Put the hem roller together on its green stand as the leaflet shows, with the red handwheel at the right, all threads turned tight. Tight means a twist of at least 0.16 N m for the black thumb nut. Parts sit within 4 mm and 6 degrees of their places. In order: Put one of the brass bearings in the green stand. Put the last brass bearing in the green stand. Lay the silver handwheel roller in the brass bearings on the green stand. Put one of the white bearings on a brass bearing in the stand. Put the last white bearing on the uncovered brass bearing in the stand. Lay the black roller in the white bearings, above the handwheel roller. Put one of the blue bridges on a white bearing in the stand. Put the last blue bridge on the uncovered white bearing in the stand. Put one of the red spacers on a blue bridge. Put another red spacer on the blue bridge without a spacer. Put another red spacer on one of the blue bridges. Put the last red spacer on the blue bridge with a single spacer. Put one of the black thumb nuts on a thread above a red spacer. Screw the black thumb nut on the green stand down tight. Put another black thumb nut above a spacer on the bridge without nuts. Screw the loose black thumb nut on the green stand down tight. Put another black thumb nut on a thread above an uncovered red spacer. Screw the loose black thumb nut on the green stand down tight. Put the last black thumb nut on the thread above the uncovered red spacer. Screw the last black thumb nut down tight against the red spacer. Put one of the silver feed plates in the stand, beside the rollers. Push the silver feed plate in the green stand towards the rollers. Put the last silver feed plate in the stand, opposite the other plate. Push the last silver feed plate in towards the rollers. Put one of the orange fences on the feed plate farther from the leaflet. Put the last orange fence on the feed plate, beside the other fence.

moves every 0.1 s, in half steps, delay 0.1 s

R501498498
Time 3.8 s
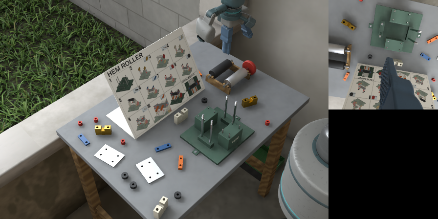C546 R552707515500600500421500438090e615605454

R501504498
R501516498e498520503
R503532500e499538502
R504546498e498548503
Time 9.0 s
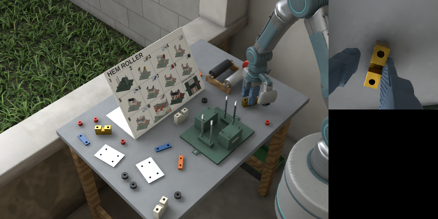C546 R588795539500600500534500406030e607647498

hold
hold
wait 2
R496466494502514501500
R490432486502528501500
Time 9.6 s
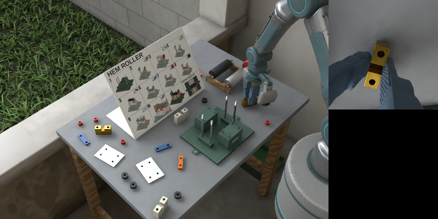C546 R588795539500600500534500406020e607647498

R474402470500544500500
R458394454498558500500
R444394444498566500500
R439398437500568502500
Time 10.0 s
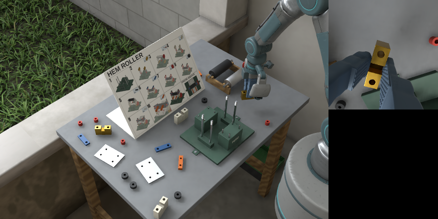C546 R583778534500600500505500400020e609637485

R435404433500568502500
R433408432498566502500
R435418433498562501500
R440432438498558501500
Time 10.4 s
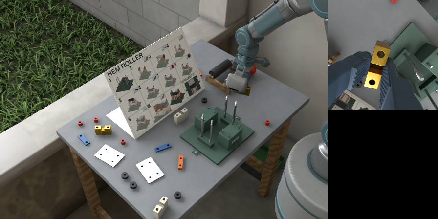C546 R570758521500600500457500410020e611627467

R452458450498546501500
R465480464498532501500
R483494481499516501500
hold
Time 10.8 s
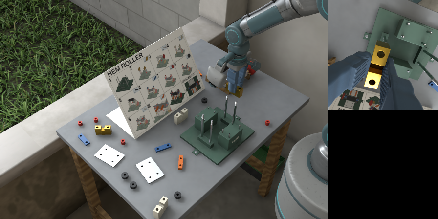C546 R560749510500600499430499429020e612625458

R501496499
hold
R501498499
R501512499
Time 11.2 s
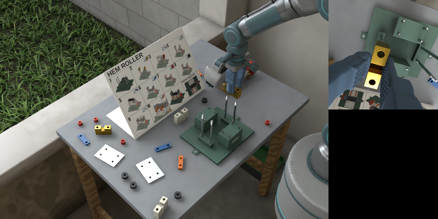C546 R559749510499600499428499430020e611625458

R503524500501500501500
R503522500
R501512499
R501508499
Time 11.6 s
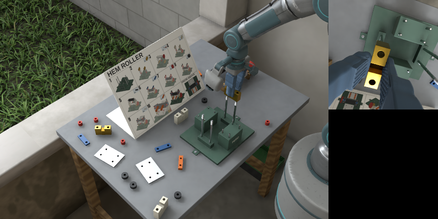C546 R559754510499600499428499430020e610626460

R501508499
R501508499
R501508499
hold
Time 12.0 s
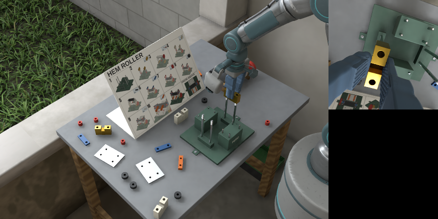C546 R559756510499600499428499430020e609626461

hold
hold
hold
hold
R501514499
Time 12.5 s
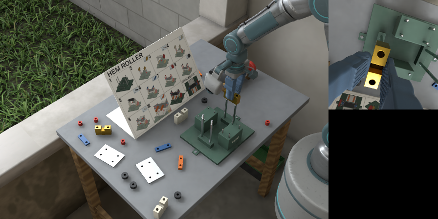C546 R559757510499600500428499430020e608627461

R501534499
R501564499
R501582499
R503588500
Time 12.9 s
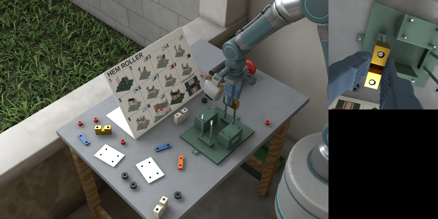C546 R559767510499600499428499430020e604629465

R501578499
R501558499
R501538499
R501520499
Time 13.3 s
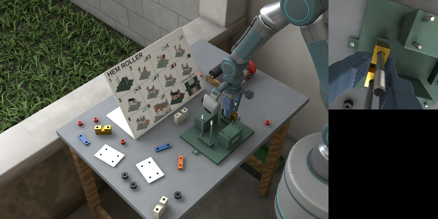C546 R559783510499600499428499430020e595637475

R503512497
R501506499
R501504499500500500510
R501502499500500500507
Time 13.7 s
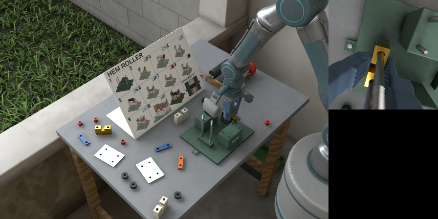C546 R559786510499600500428499430020e593639477

R500498497
R500496497
hold
hold
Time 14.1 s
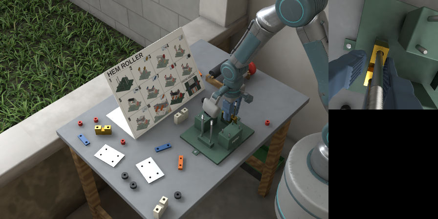C546 R559786509499600500428499430027e593639477

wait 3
R501466499
R501430499
R501396499
R501384499
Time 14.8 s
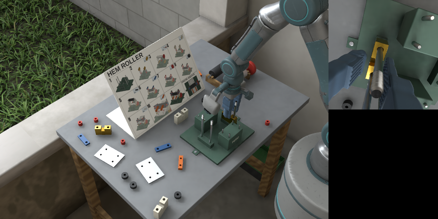C546 R559780510499600500428499430027e596635473

R500384500497494497500
R493400502496488496509
R472436503494480492500
R448474506493472490500
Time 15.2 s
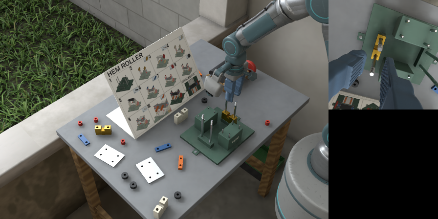C546 R558757509499600499431499428027e607627462

R429518510492464488500
R425546508492462486500
R443554505494466487500
R467546503496476493500
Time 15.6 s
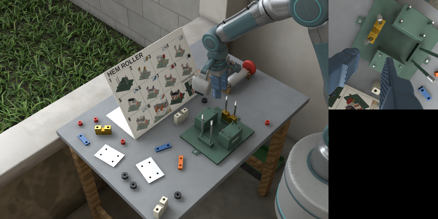C546 R545758511509599494450500414036e595634468

R488524499499488498500
R500508500500496500500
hold
hold
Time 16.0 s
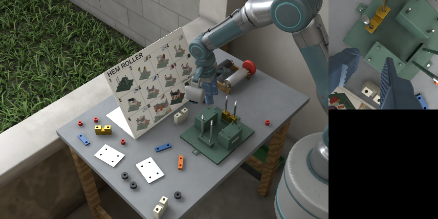C546 R540765512514599494460500408036e588639471

hold
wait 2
R504496500
hold
hold
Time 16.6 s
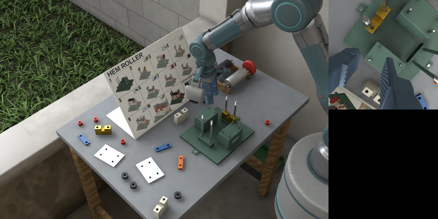C546 R540765512513599494460500408036e588639471

R502498499
hold
B501503500
B504512500
B508526500
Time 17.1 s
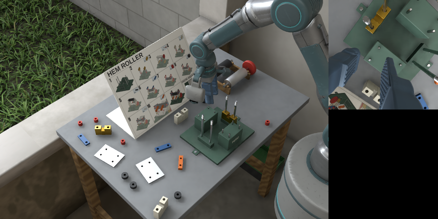C546 R540765512513599494460500408036e588639471

B512539501
B515549501
B518556501
B519560501
